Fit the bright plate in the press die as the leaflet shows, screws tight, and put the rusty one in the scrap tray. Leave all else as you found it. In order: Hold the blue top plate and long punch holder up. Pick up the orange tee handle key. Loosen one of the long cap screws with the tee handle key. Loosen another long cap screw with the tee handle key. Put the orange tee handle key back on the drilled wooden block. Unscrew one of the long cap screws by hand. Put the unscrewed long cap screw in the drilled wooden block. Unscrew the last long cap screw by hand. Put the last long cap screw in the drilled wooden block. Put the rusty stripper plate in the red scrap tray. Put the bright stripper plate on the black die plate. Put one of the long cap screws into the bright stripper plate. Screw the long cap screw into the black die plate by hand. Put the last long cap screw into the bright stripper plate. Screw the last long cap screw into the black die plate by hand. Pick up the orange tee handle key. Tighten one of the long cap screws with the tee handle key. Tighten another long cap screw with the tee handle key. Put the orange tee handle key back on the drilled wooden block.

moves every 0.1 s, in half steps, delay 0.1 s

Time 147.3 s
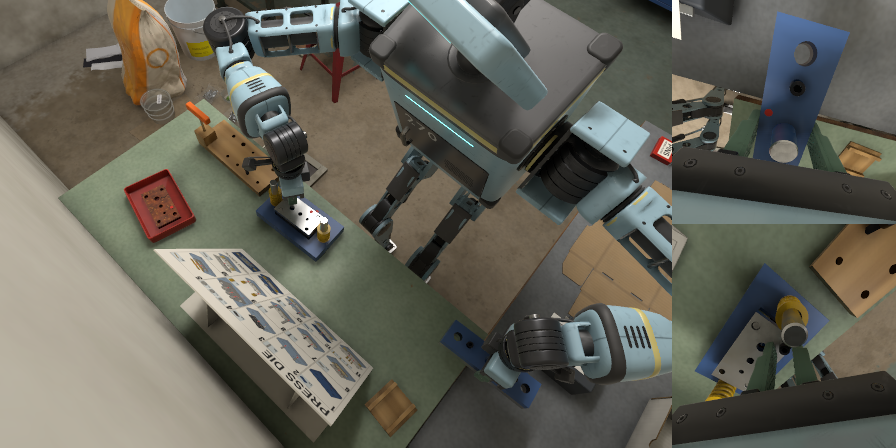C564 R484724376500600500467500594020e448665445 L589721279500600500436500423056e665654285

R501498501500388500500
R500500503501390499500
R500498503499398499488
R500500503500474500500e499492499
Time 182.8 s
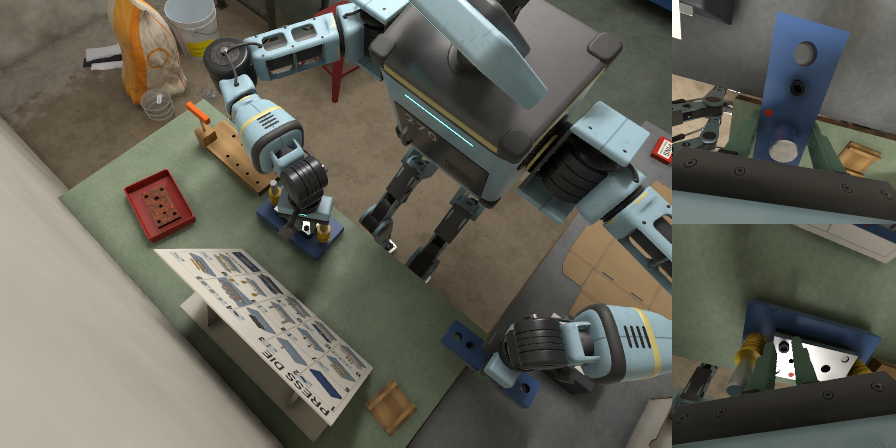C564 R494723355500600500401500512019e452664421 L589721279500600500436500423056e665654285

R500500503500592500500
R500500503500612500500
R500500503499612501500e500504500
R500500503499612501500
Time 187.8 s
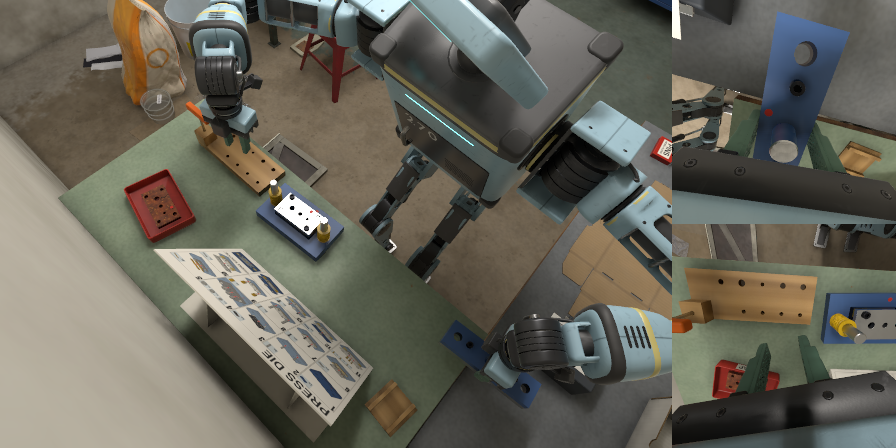C564 R450701398500600500593500463036e454658475 L589721279500600500436500423056e665654285

R435498568500418500500
R434498570500418500500
R435498568500418500500
R435498568500418500500
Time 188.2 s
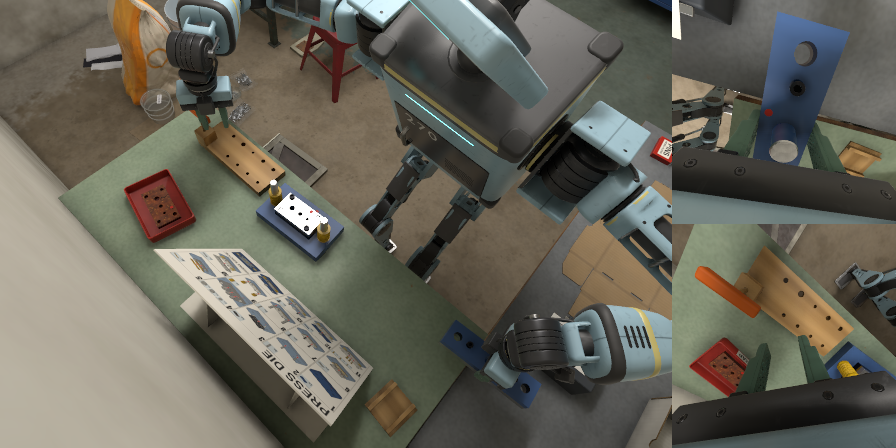C564 R434701414500600500595500531036e460657488 L589721279500600500436500423056e665654285

R441498563500426500500
R459498547500446500500
R476498527500466500500
R490498512
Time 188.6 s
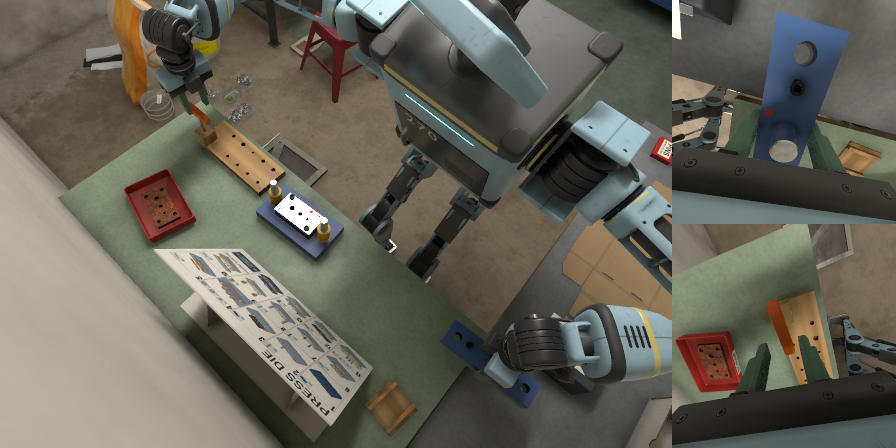C564 R423700425500600500572500570036e462656492 L589721279500600500436500423056e665654285

hold
hold
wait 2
R501502501
hold
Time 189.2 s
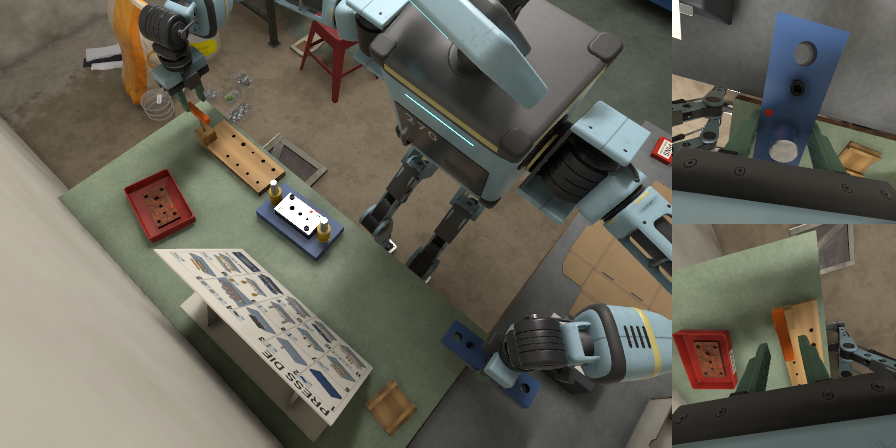C564 R422700426500600500567500574036e462656492 L589721279500600500436500423056e665654285

hold
hold
R500510503
R500520503500498500500
R498534504
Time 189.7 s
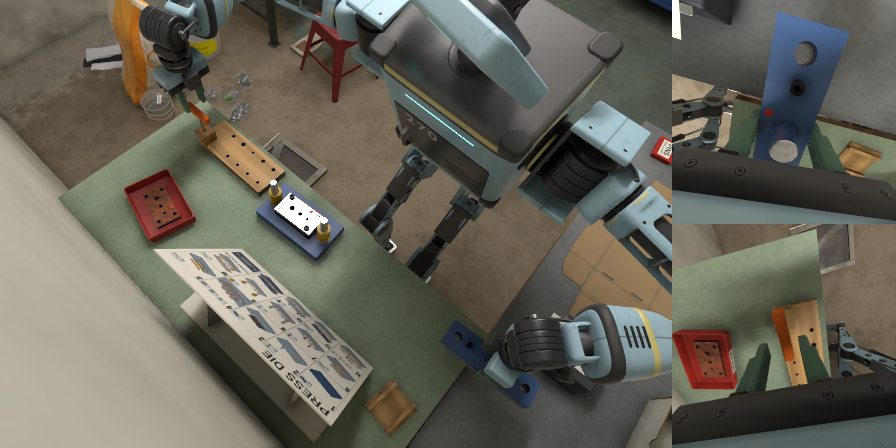C564 R422702426500600500567500574036e462656492 L589721279500600500436500423056e665654285

R498546504
R500552506
R501550504
R500538503
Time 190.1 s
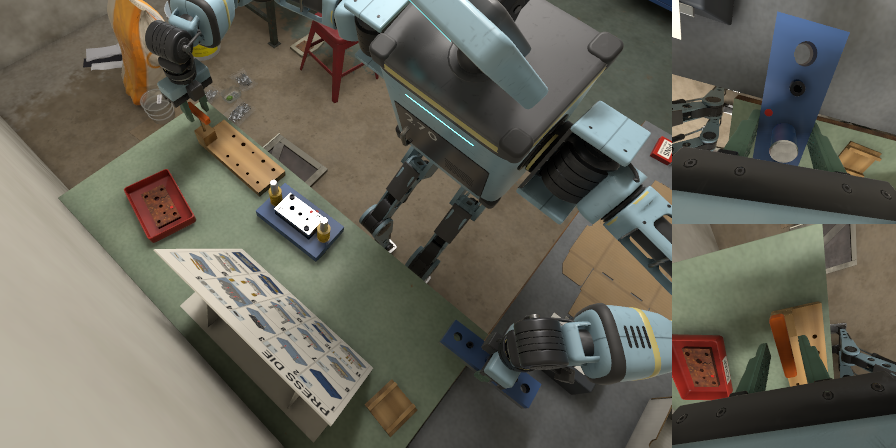C564 R422712426500600501567499575036e463658493 L589721279500600500436500423056e665654285

R500524503
R500512503
hold
hold
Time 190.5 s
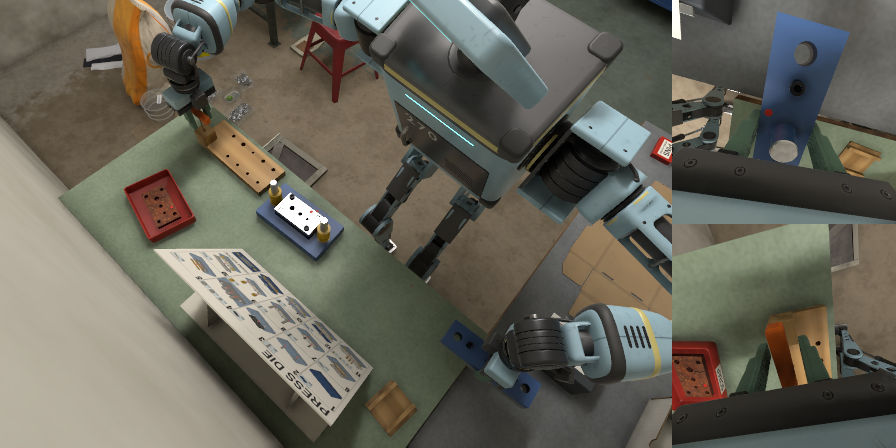C564 R422716426500600500567499575036e463658493 L589721279500600500436500423056e665654285

R500498503499500501464
hold
R500500503
hold
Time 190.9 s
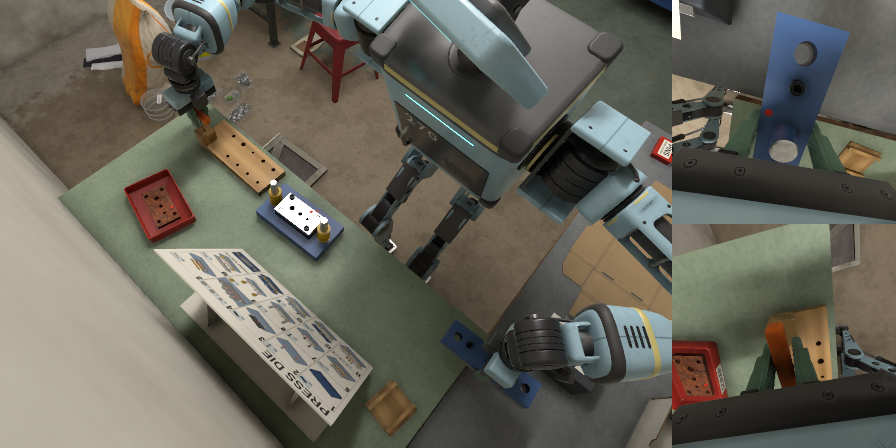C564 R422716426500600500567500575016e463658493 L589721279500600500436500423056e665654285

hold
hold
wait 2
R500486503
R500468503500498500500
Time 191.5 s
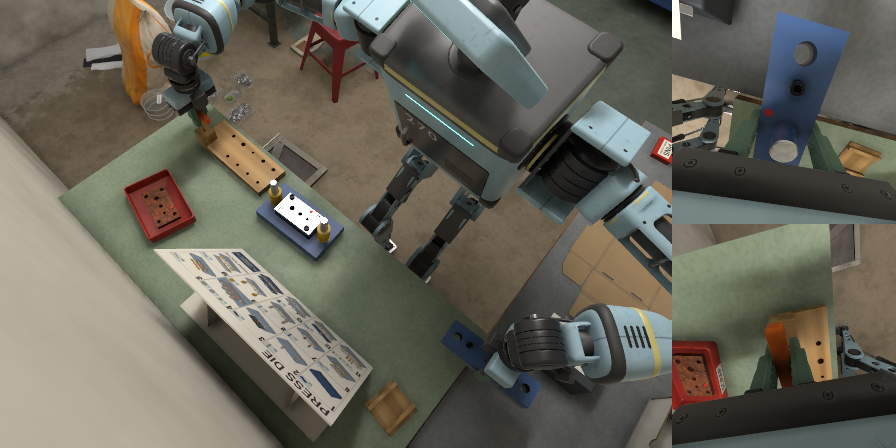C564 R422715426500600500567500575015e463658493 L589721279500600500436500423056e665654285

R500450503500490500500
R500438503500480500500
R500424503500468500500
R503420500500458500500
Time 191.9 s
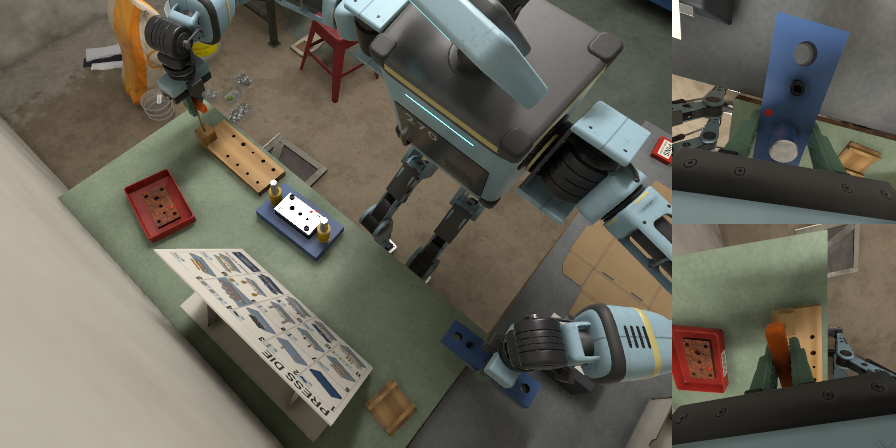C564 R422702426499600500555500584015e463656493 L589721279500600500436500423056e665654285

R515420486500454497500e487486483
R531428469500454497500e484484477
R551444450500452500500
R566462436500452500500
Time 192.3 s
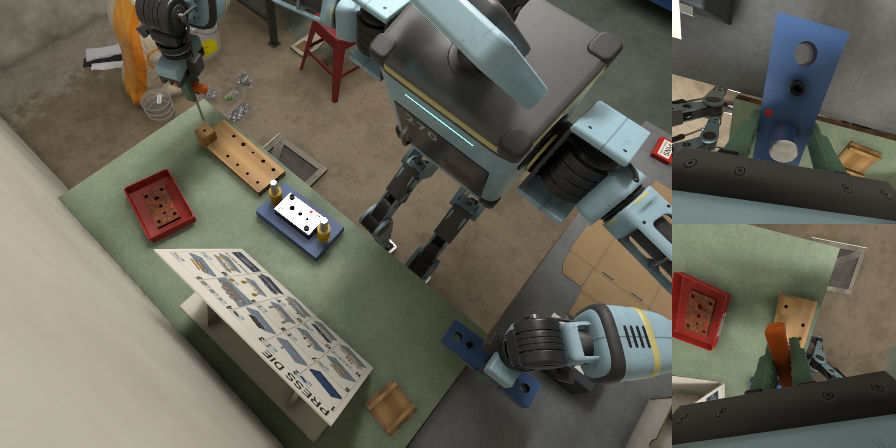C564 R429686419499600500521500598015e459653488 L589721279500600500436500423056e665654285

R574476426500452500500
R575484425499454499500
R576490426499454499500
R576494426499452499500
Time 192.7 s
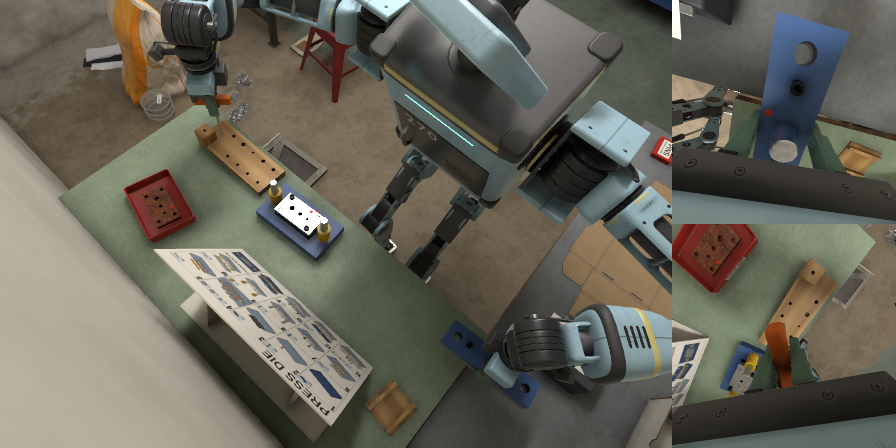C564 R446682403499600500485500599015e454654476 L589721279500600500436500423056e665654285

R575500425499452499500e477488428
R576504424499452499500e480480426
R576504426499454499500e485476422
R576508426500454500500e488478416
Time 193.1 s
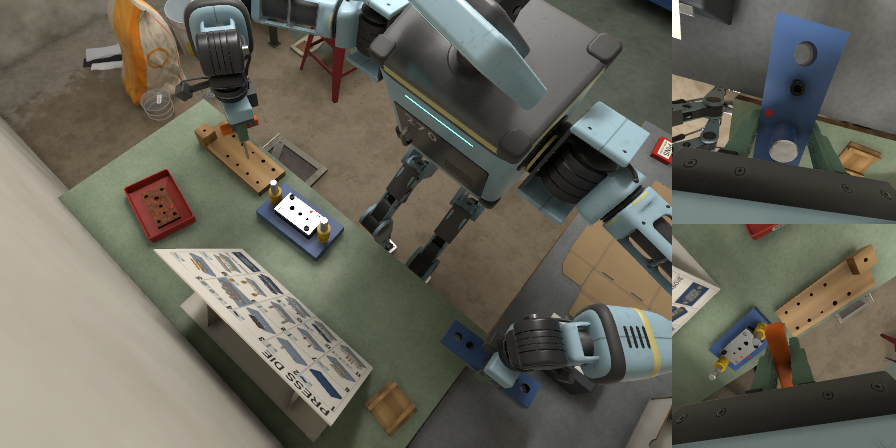C564 R463682386500600500450500587015e449650459 L589721279500600500436500423056e665654285

R576510426499454499500e494482408
R576514426499452499500
R574518426499452499500
R574524426499452499500
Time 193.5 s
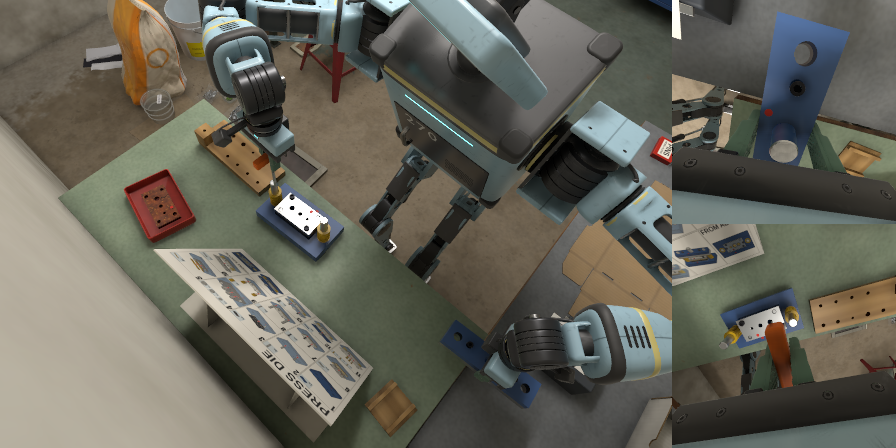C564 R477685371500600500426499567015e448648444 L589721279500600500436500423056e665654285

R570530432500454500500
R560534441500460500500
R543534461499470499500
R522526482497480500500e506508478
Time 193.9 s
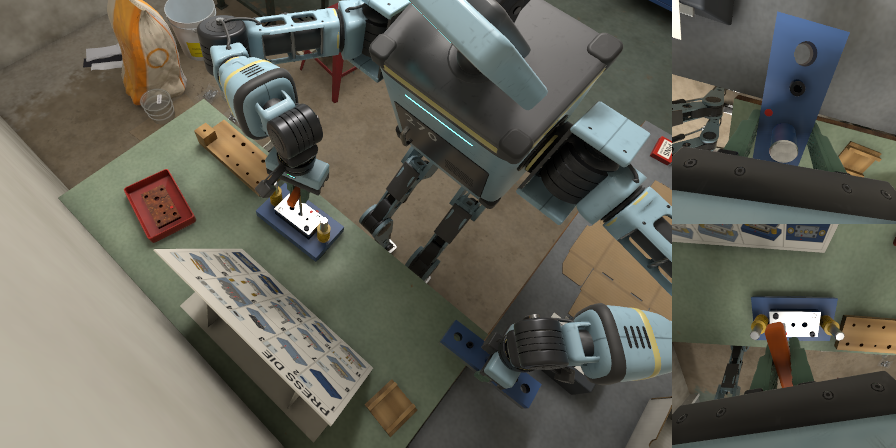C564 R493693355500600501407500537015e452653420 L589721279500600500436500423056e665654285

R507514496
hold
hold
hold
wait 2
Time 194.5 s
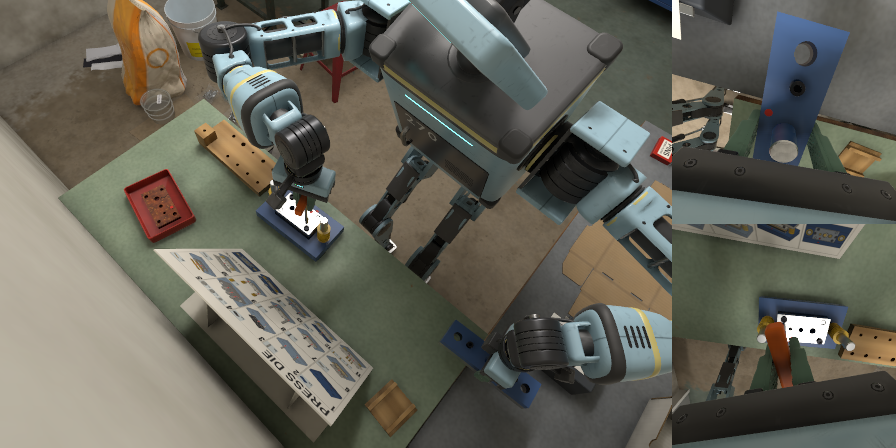C564 R494695355500600500406500534015e452653419 L589721279500600500436500423056e665654285

R498498504
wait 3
R500510503
R500520506
R500524506500502500500
